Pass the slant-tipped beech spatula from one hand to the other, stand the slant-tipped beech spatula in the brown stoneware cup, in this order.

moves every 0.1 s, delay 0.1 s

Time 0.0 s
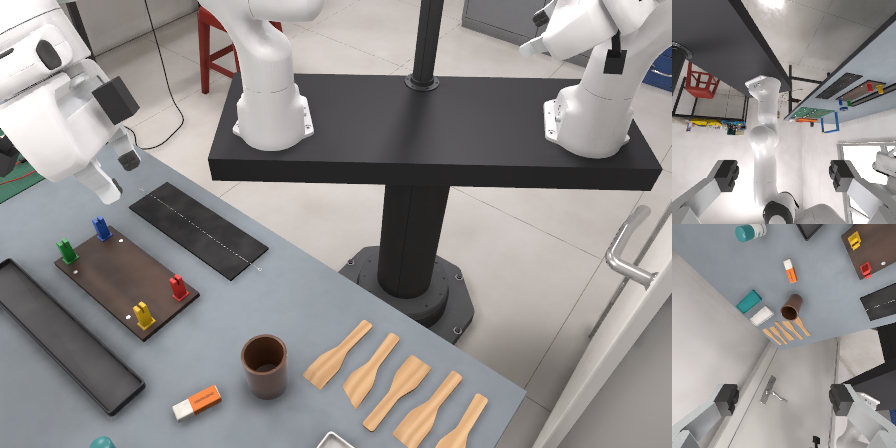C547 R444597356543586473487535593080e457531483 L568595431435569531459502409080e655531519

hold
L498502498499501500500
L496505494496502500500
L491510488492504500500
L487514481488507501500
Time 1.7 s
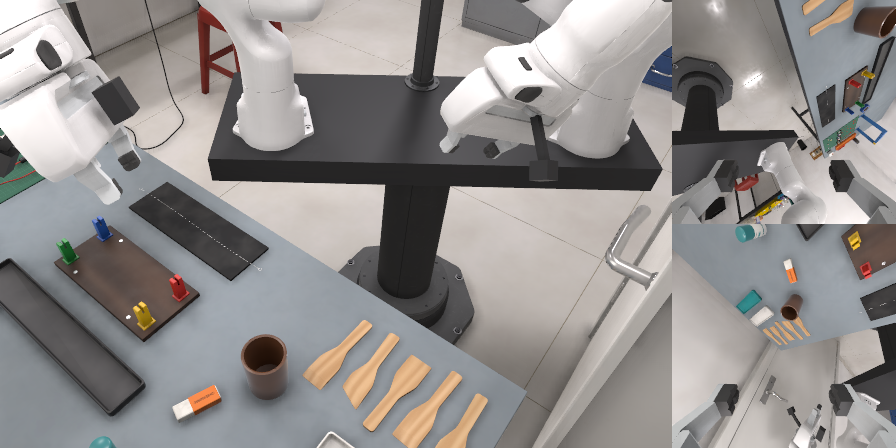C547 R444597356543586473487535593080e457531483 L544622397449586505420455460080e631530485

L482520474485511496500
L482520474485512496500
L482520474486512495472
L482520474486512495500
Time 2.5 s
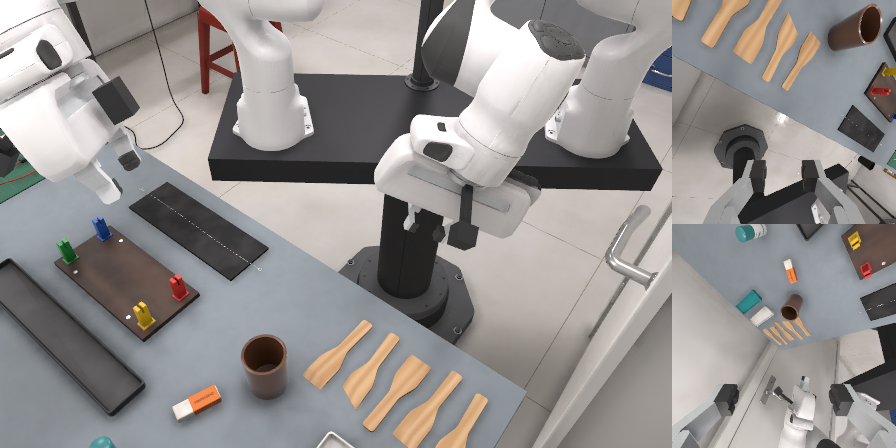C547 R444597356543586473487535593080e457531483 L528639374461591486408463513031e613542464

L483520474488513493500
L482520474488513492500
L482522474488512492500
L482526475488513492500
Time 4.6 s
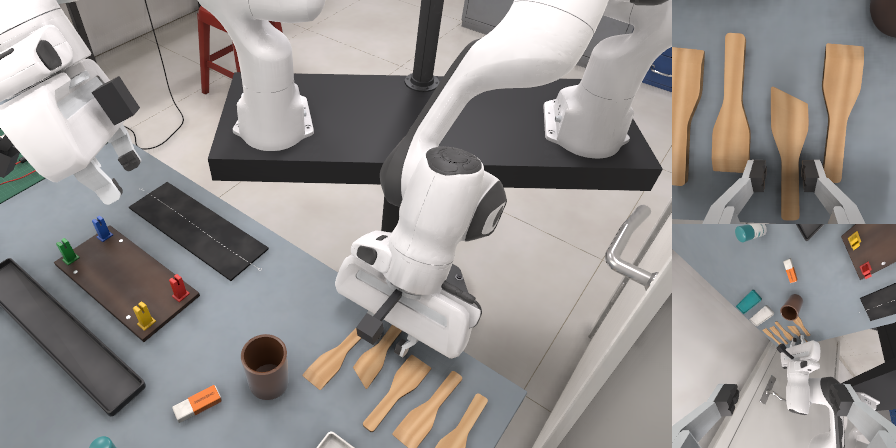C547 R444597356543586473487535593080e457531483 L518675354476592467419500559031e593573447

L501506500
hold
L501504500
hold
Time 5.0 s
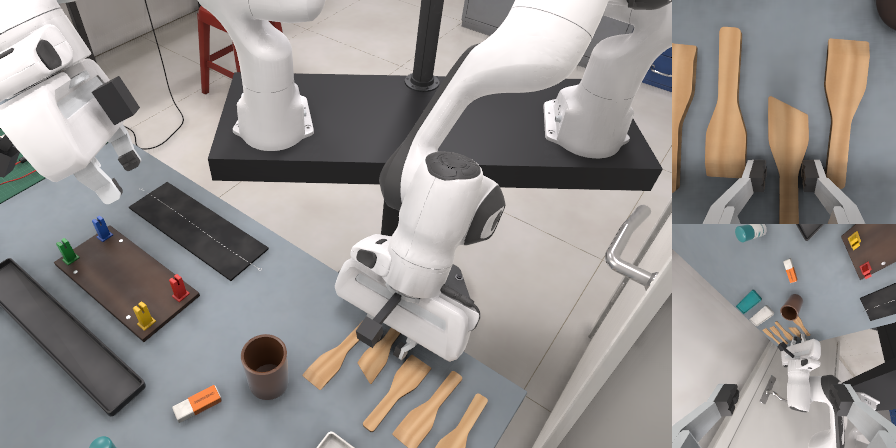C547 R444597356543586473487535593080e457531483 L518676354476591467419500559031e593574446

L500502500500500500508
L500497500
L501491501
L503485505
L506485511500499500500
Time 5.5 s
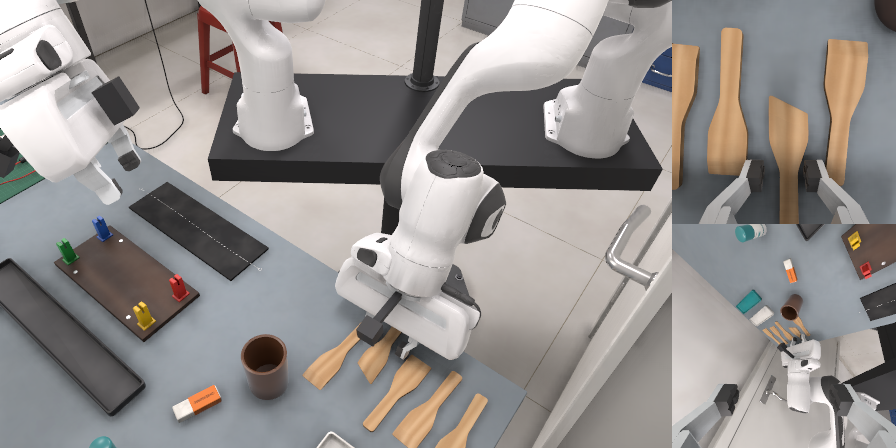C547 R444597356543586473487535593080e457531483 L518675354476591467419500559039e593573447

L510493519
L511501524
L509509518
L505513509
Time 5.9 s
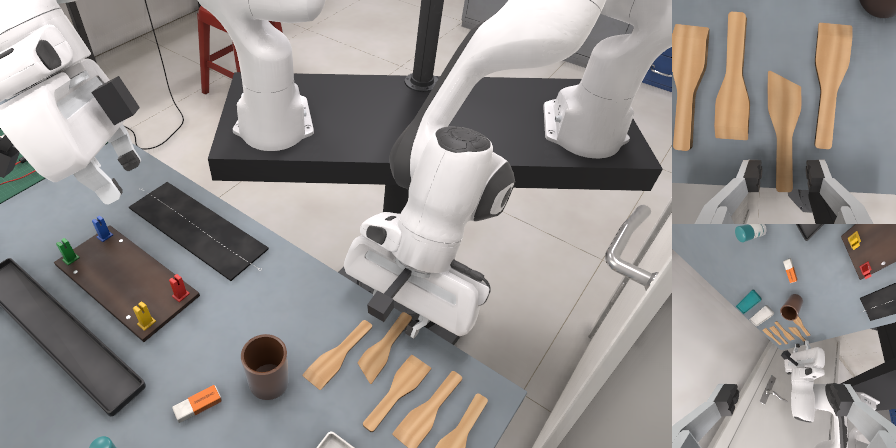C547 R444597356543586473487535593080e457531483 L522672362476591467419500558039e595565451

L502514503
L500510501
L499505500
hold
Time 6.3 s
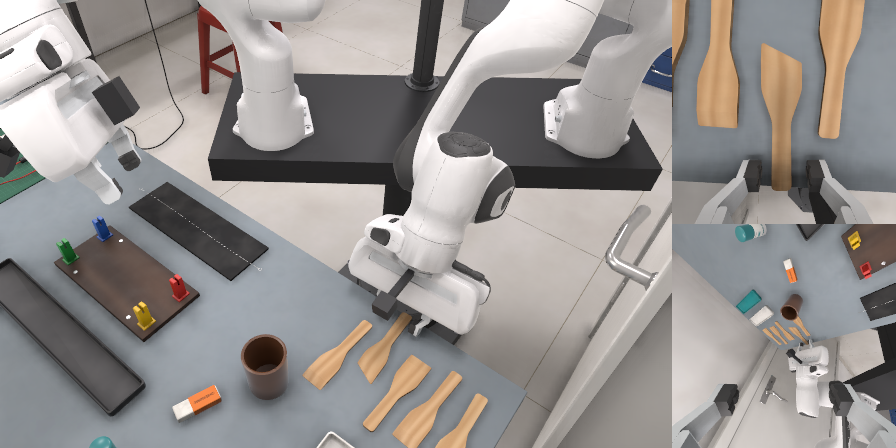C547 R444597356543586473487535593080e457531483 L523676364476591467419500558039e594566451

hold
L500503500500500500461
hold
hold
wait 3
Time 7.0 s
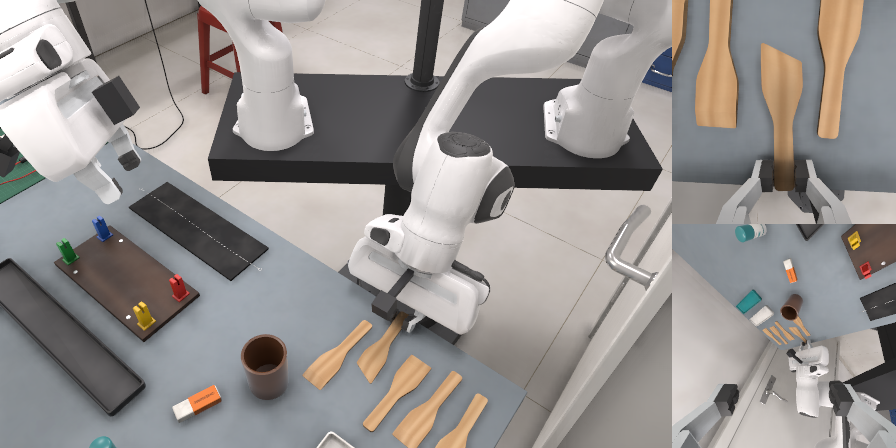C547 R444597356543586473487535593080e457531483 L523676364476591467419500558017e594566451

hold
hold
R504502500500499500500 L501500500
R511504501501498500500 L501495500
R524508503502495499478 L501485500
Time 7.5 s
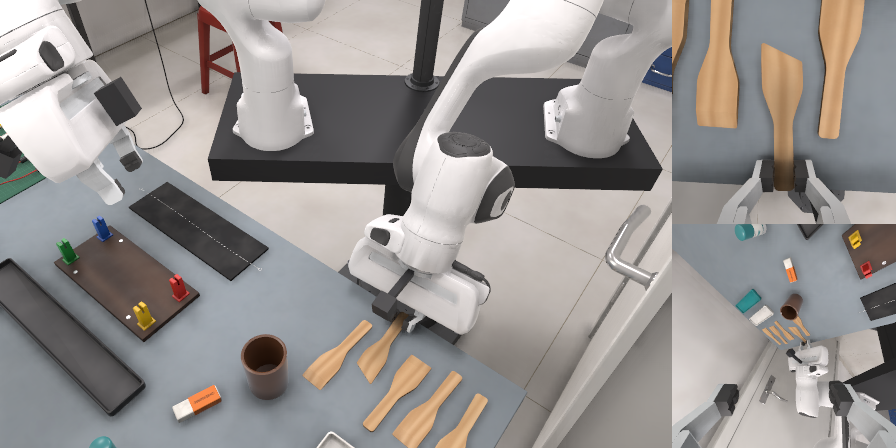C547 R446598356543586474486535593080e457531483 L524676364476591467419500558016e594566451

R537512505502492498500 L500473500498501500500
R547516505503491498500 L502467503496505501500
R551518506503490498500 L506466506493509502500
R551518506503489498500 L510465506490511503500
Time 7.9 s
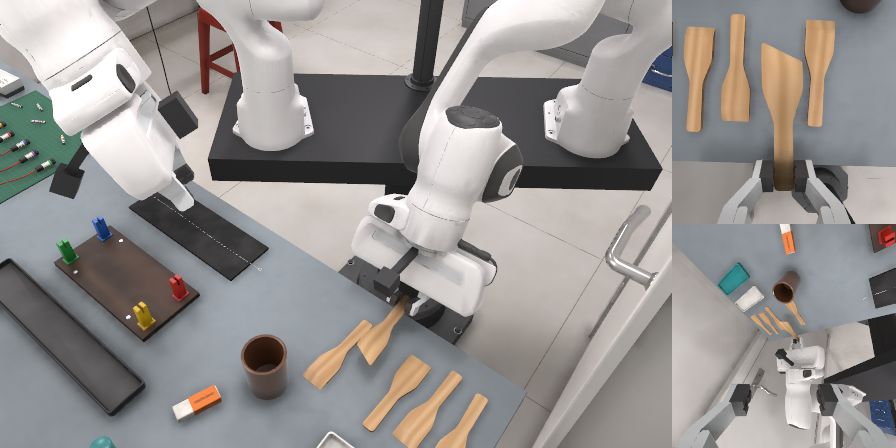C547 R462603358548586482476532592058e459531482 L524665365474589464422502562016e597560454

R551518507503489497500 L510465509488513503500
R552518506503490497500 L510466509487513502500
R552518506503490496500 L511466509487513502500
R552518506503489496500 L510466508487512502500
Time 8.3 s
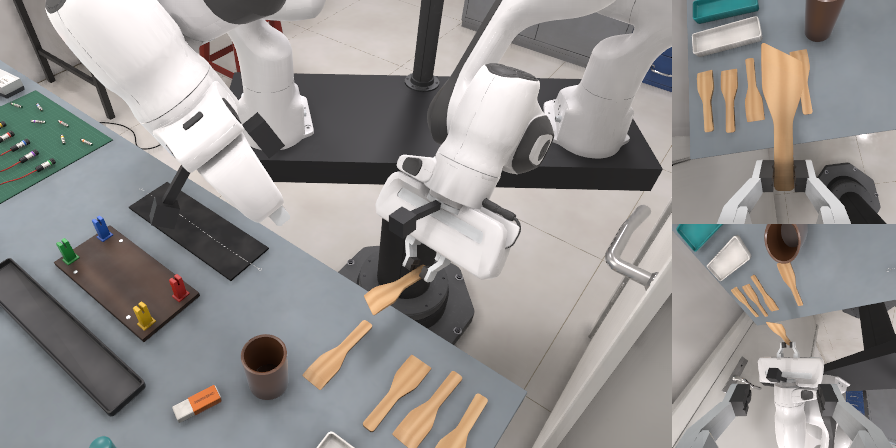C547 R485611361553585494463529588058e462532479 L529649369463581454435512575016e605550459

R551518506503490496500 L510467507486512501500
R548516506502491496500 L508472508488510501500
R540514504502492497500 L506480506492507501500
R527509503501494498500 L503489502495504500500
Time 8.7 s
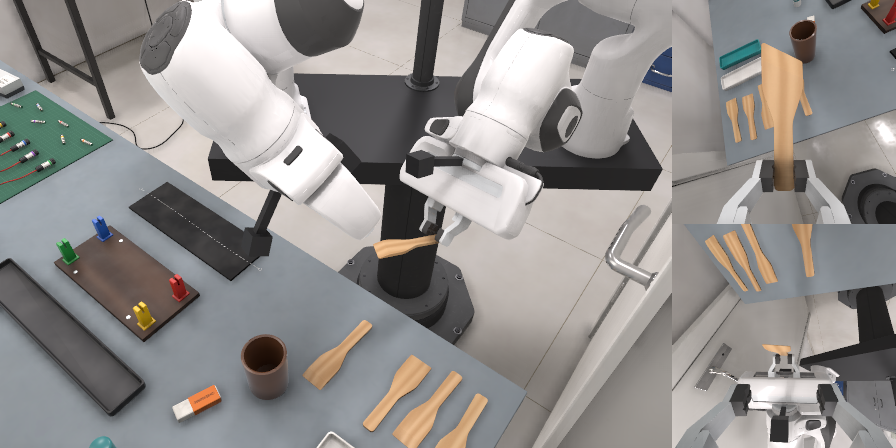C547 R506619363558582506451528583058e465535473 L533636373453570447447526581016e612543464

R511505501 L501496500
R501500500500500499500
hold
hold
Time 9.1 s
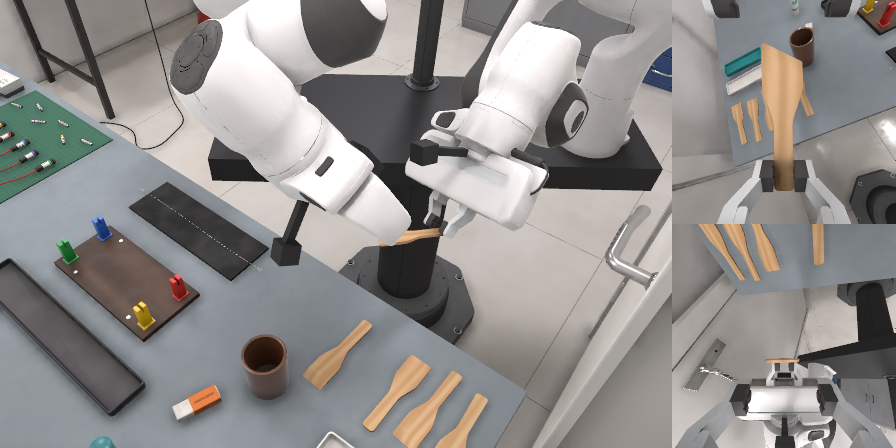C547 R511620364558581509449528581058e466536470 L534634373452569446449529581016e613541466

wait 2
L499500500
hold
L499500500
hold
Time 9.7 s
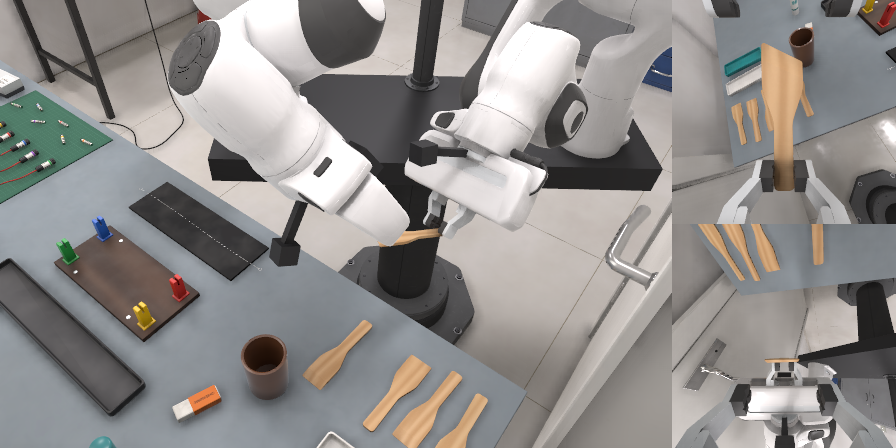C547 R511620364559581509449528581058e466536470 L533634373452569446449529581016e613541466

hold
R501502501
R504505501
R508510501
R510515501
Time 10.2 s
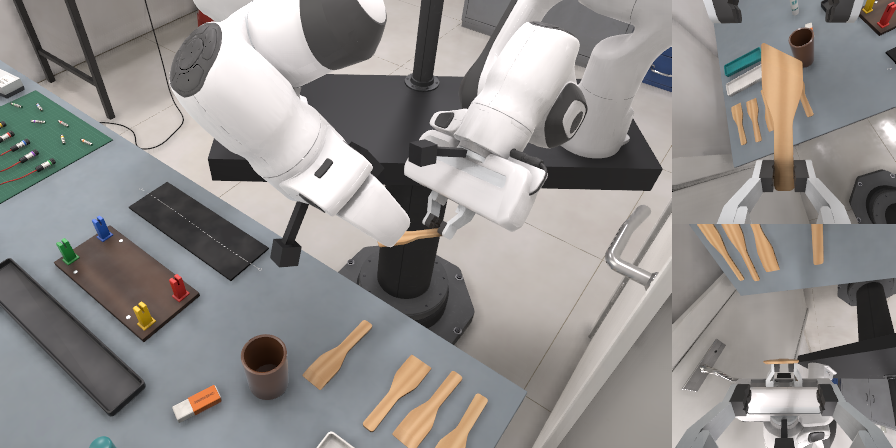C547 R512621364559581509449528581058e466536470 L533634373452569446449529581016e613542466

R511517501
R511515501500499500500
R509511502
R505507501
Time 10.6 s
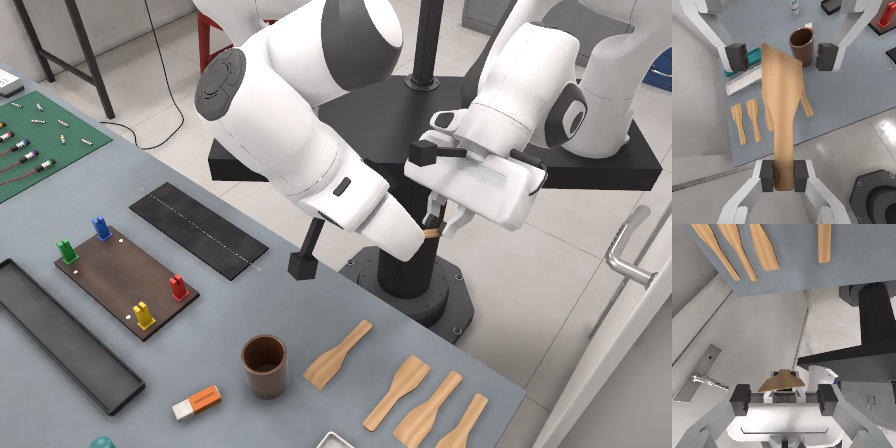C547 R516628365559580510448528581058e467537467 L533634373452569446449529581016e613542465

R502503500
hold
hold
R500500500500500500460
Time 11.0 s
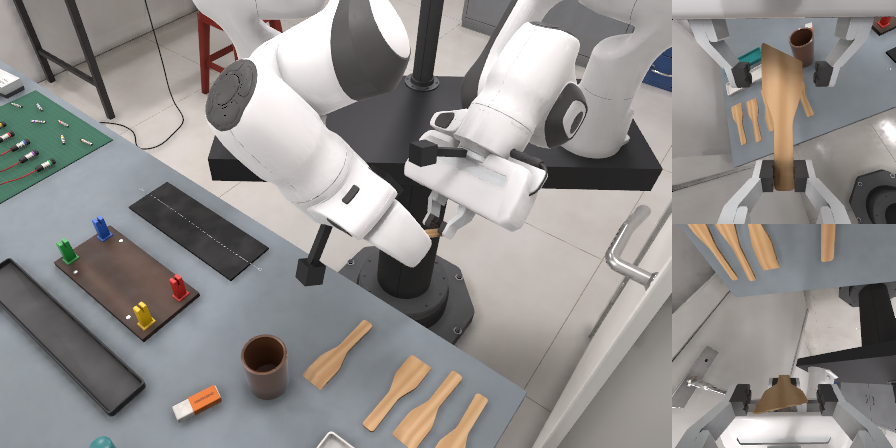C547 R518630365559581510448528581058e468538466 L533634373452569446449529581016e613541466

R500500500500500500460
R500500500500500500460
hold
R500500500500500500460
R500500500500500500465
hold
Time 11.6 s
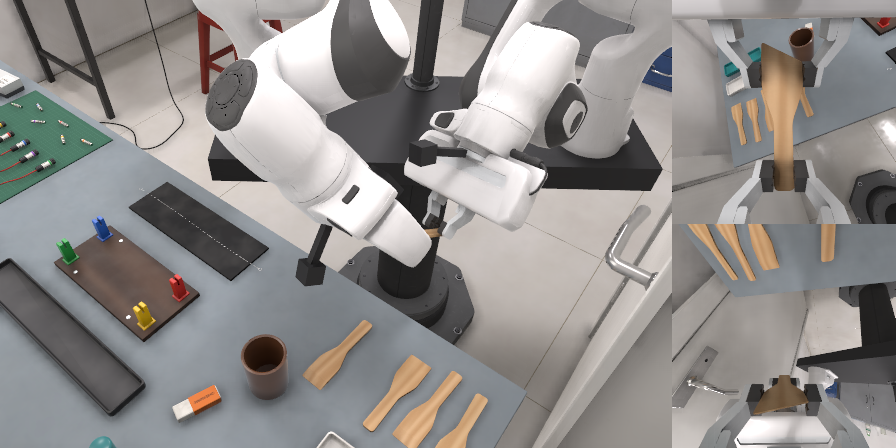C547 R518630365559581510448528581035e468538466 L533634373452569446449529581016e613542466

hold
hold
hold
R501500500
hold
hold
hold
L499500500500500500522
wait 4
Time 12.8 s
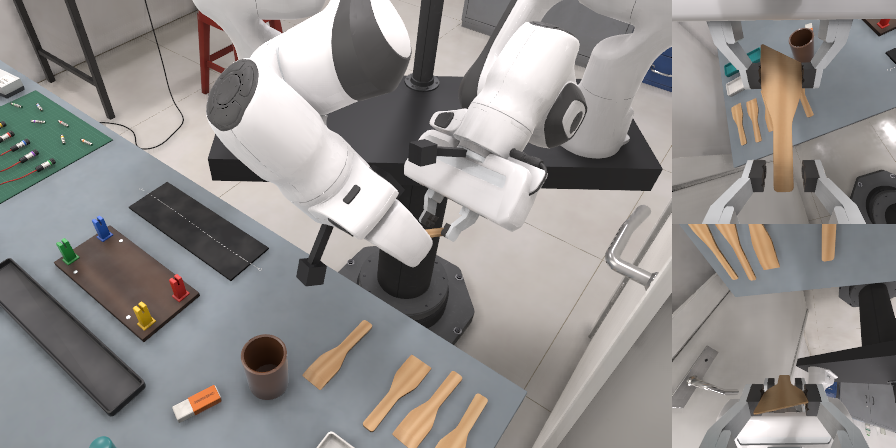C547 R518630365559581510448528581035e468538466 L533634373452569446449529581039e613542466

hold
L502498502500500500540
L505494505500500500540
R496500498498500502500 L510487511502499500520
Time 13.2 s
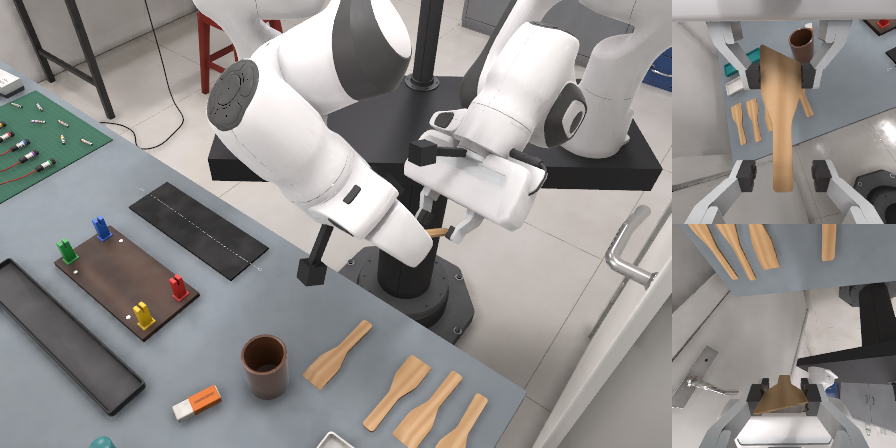C547 R518630365559581510448528581035e468538466 L533634373452569446449529581060e613541466

R491500495495499504500 L517481518505496500500
R485499491492498508500 L521477523509493499500
R479499486489497511500 L523478526513490499500
R476499483488496513500 L523479525514489498500
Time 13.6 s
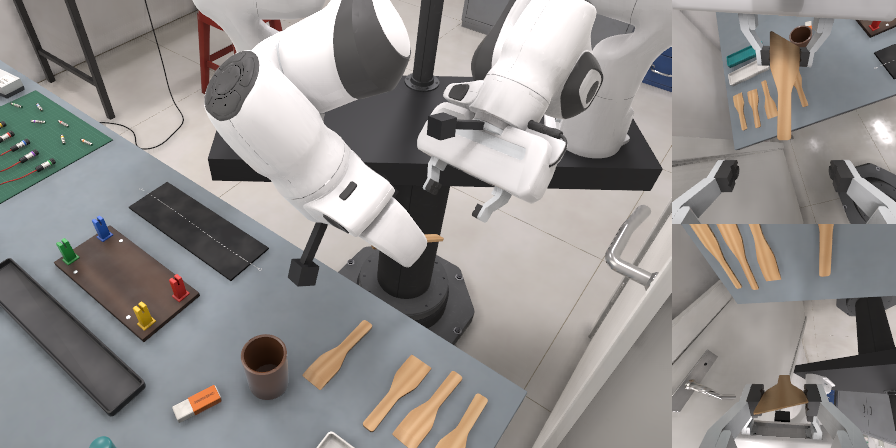C547 R514630363553585505445530578035e468537467 L540627380455572448444523580080e622535474

R474499483488496514500 L521481525513489498500
R474499483488496515500 L517485519511490498500
R474499483488496516500 L512490512508493498500
R474500483488496516500 L506495506
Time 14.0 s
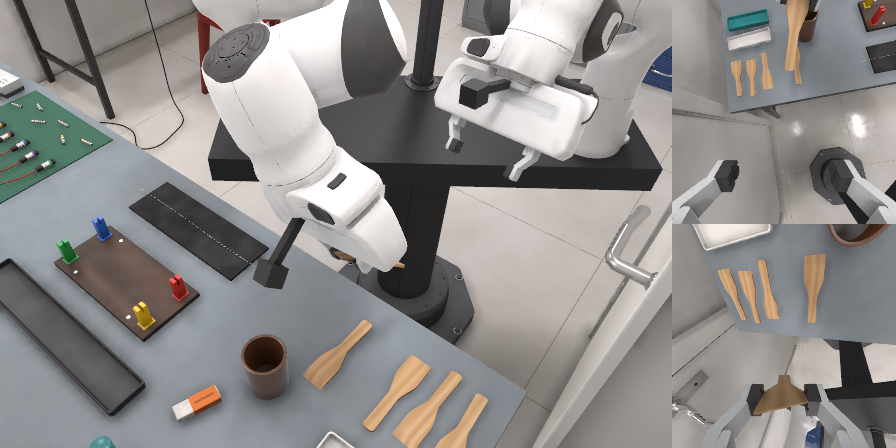C547 R503629355535593492434531568035e468537468 L549618390463582455432510573080e633529488

R474500483489496516500
R475499483490495516500
R474499483490495516500
R473499483490495517500
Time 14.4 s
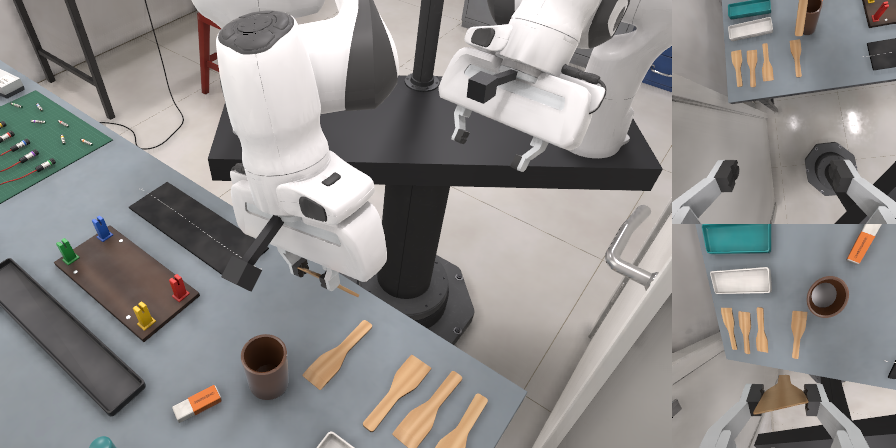C547 R492629348513597479422524559035e468537468 L550617392466584457430508571080e634529491

R474499483491496517500
R475499483492496517500
R476499484493496516500
R480499488494497514500
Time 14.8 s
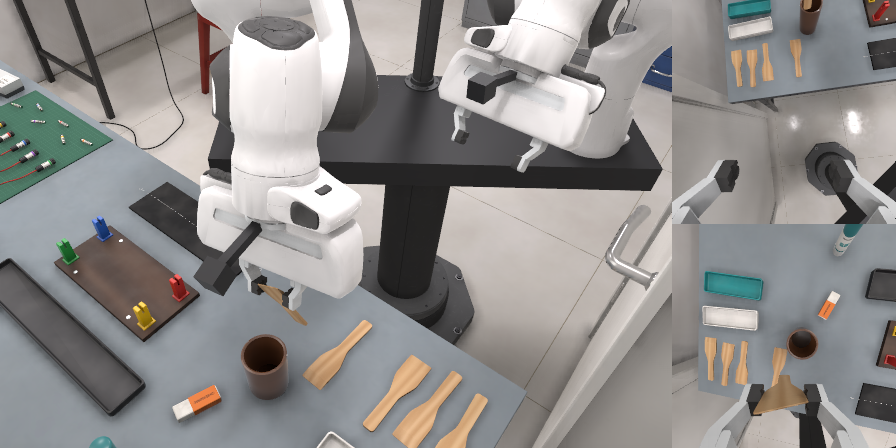C547 R481628340491594466414510550035e469539465 L550617392466584457430508571080e634529491

R486500492496498509500
R493499496498499505500
R497500498
hold
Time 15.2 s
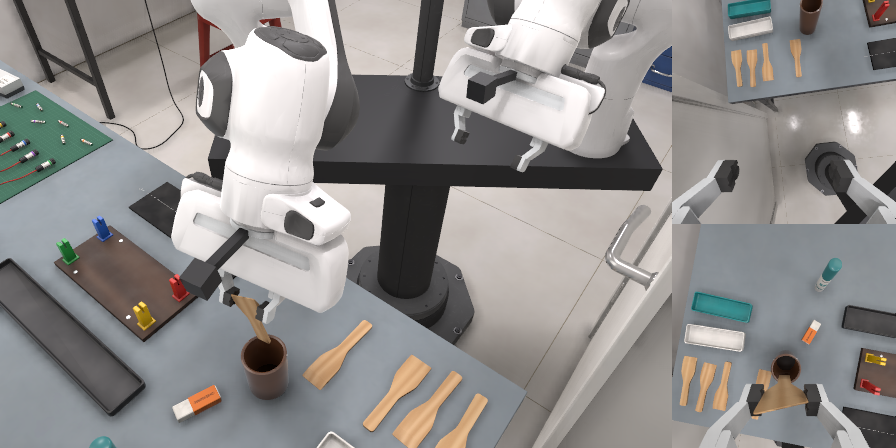C547 R474628336479589460412500547035e469540464 L550617392466584457430508571080e634529491

hold
hold
hold
L501500500
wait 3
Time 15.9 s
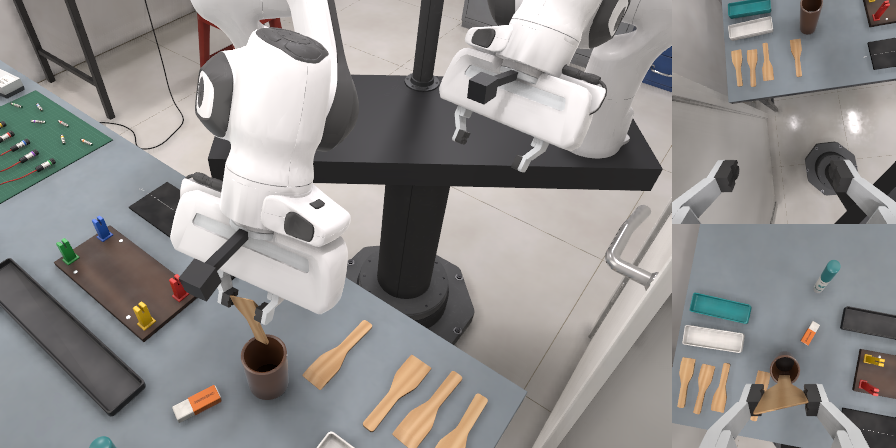C547 R474628336479589460412500547035e469540464 L550617392466584457430508571080e634529491

R499505500
R499512500
R499523500
R500530500
R500535500
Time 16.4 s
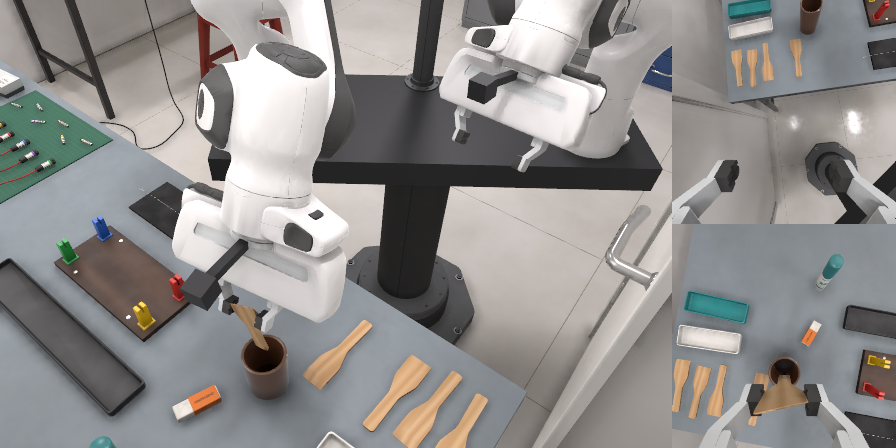C547 R474633336479589460412500547035e470541461 L550617392466584457430508571080e634529491

R500535499499500499500
R499530497
R497524496
R498517496
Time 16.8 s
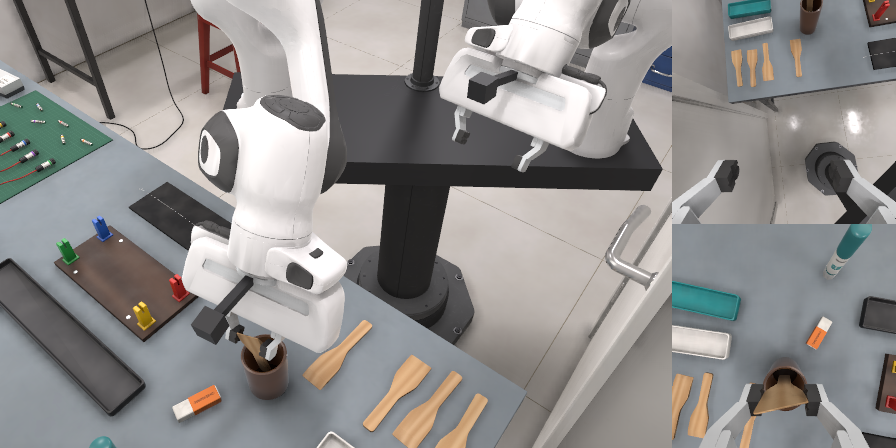C547 R474648336480589460412501547035e471546455 L550617392466584457430508571080e634529491

R499512498
R500506499
R500503500
hold
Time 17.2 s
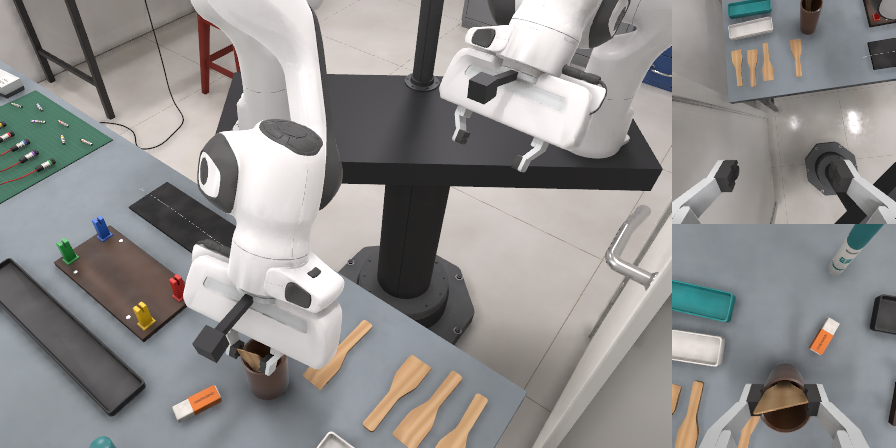C547 R473653335480589460412501547035e472549452 L550617392466584457430508571080e634529491

hold
R499503500500500501530
hold
R499503500500500500500
hold
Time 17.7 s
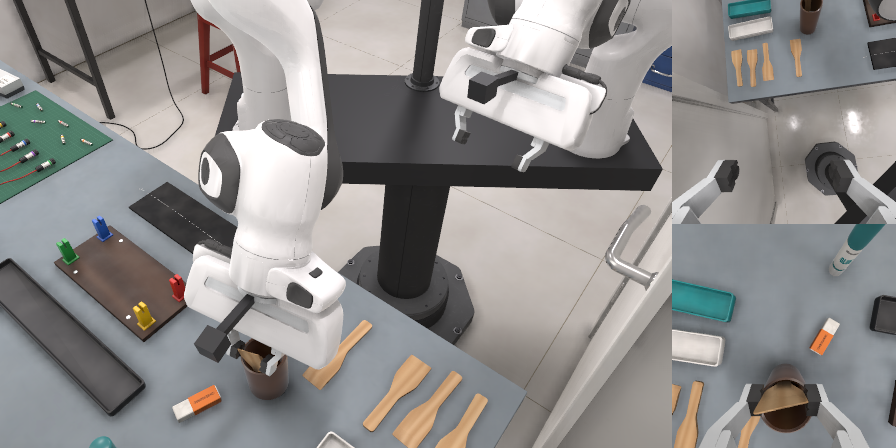C547 R473653334479589460412501547035e472549452 L550617392466584457430508571080e634529491

hold
R500500500
hold
hold
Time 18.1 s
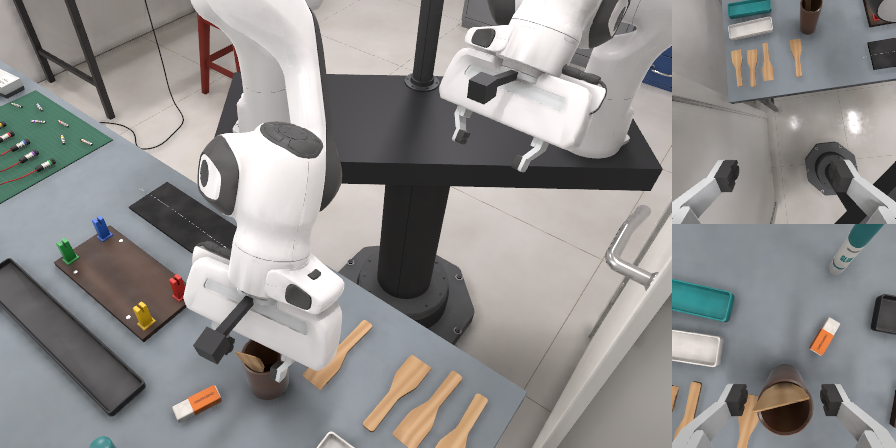C547 R473654335479589460412501547065e472549451 L550617392466584457430508571080e634529491

R500497501500500500516
R501491502
R503479505
R505467509
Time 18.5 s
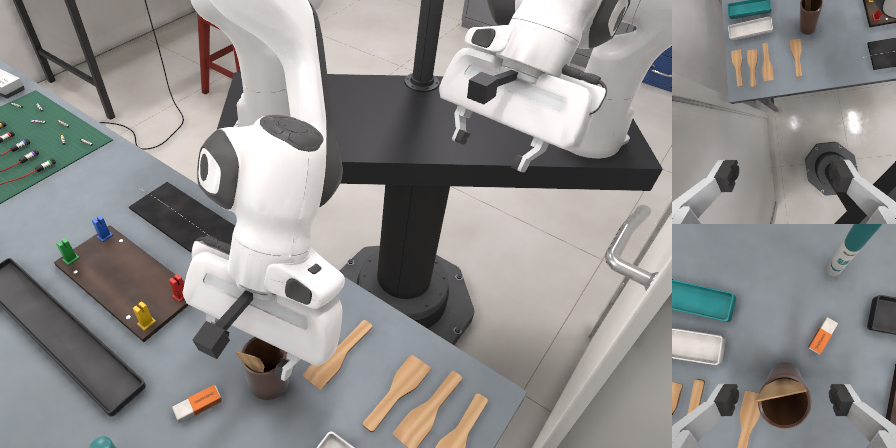C547 R473651335479589459412501547080e472548452 L550617392466584457430508571080e634529491

R507457513
R508452516
R509451518
R509452518
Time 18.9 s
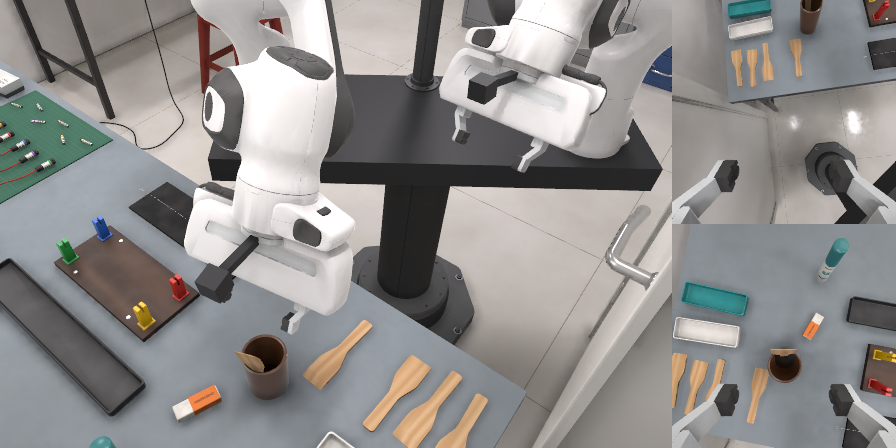C547 R476632341479589459412501547080e470540464 L550617392466584457430508571080e634529491

R508461515
R505473510
R503486505
hold
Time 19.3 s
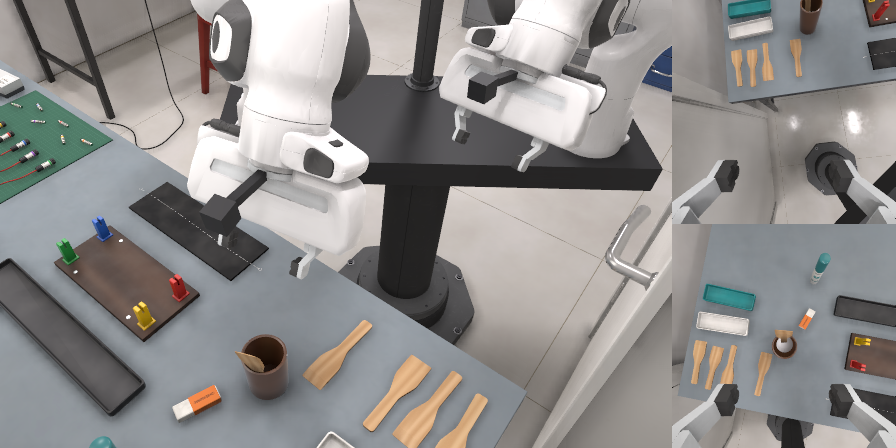C547 R479617347479589459412501547080e468534475 L550617392466584457430508571080e634529491

hold
hold
R500500500
hold
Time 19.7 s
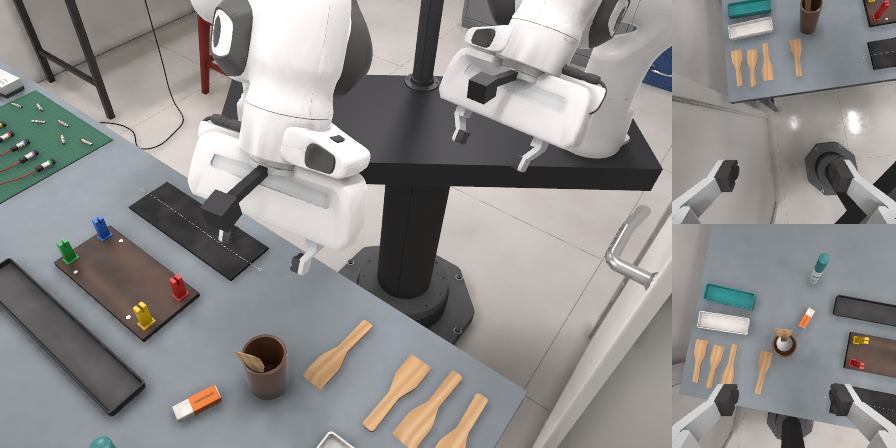C547 R479617347479589460412501547080e468533476 L550617392466584457430508571080e634529491

hold
hold
hold
hold
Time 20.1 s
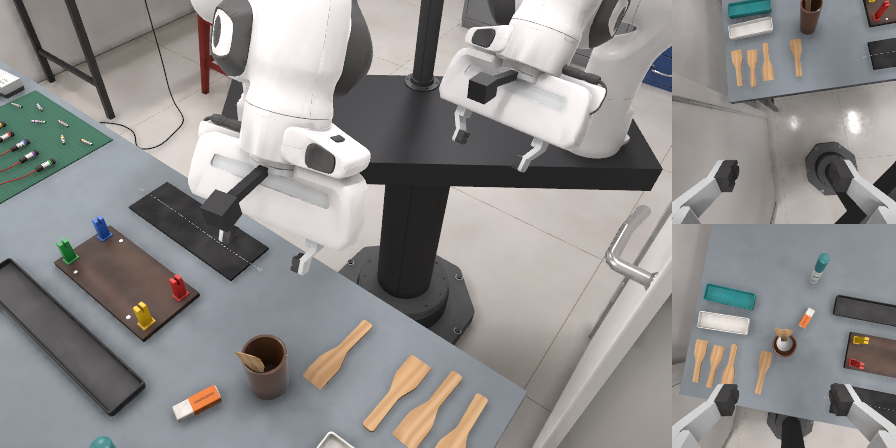C547 R479617347479589460412501547080e468533476 L550617392466584457430508571080e634529491

done
